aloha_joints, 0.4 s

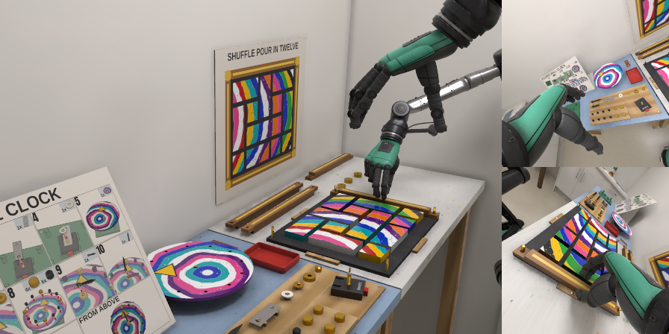R joints 84 81 -106 102 123 -46 -74, 405 -306 48, 2 2 -100, 29 96 3, 26, tips 15 26 125, 24 68 126, 7 67 125, -10 41 60, -22 40 55. L joints 45 82 -2 130 85 -97 40, 376 309 387, 0 0 -100, -100 0 0, 96, tips 15 12 123, 21 -106 124, 4 -106 125, -13 -107 122, -28 -104 102. Torso joints 301. Base. Camera 364 1119 574, 26 -91 -32, -96 -28 1
[0.792, 1.435, -0.038, 2.266, 1.491, -1.689, 0.697, 1.00, 0.015, 0.012, 0.123, 0.021, -0.106, 0.124, 0.004, -0.106, 0.125, -0.013, -0.107, 0.122, -0.028, -0.104, 0.102, 1.462, 1.414, -1.844, 1.788, 2.154, -0.796, -1.295, 0.27, 0.015, 0.026, 0.125, 0.024, 0.068, 0.126, 0.007, 0.067, 0.125, -0.010, 0.041, 0.060, -0.022, 0.040, 0.055, 0.301, 0.000, 0.000, 0.000]

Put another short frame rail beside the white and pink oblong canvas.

[0.792, 1.435, -0.037, 2.267, 1.491, -1.689, 0.698, 1.00, 0.015, 0.012, 0.123, 0.021, -0.106, 0.124, 0.004, -0.106, 0.125, -0.013, -0.107, 0.122, -0.028, -0.104, 0.102, 1.473, 1.431, -1.835, 1.789, 2.147, -0.801, -1.262, 0.37, 0.015, 0.019, 0.125, 0.024, 0.074, 0.126, 0.006, 0.074, 0.125, -0.010, 0.040, 0.066, -0.021, 0.038, 0.058, 0.301, 0.000, 0.000, 0.000]
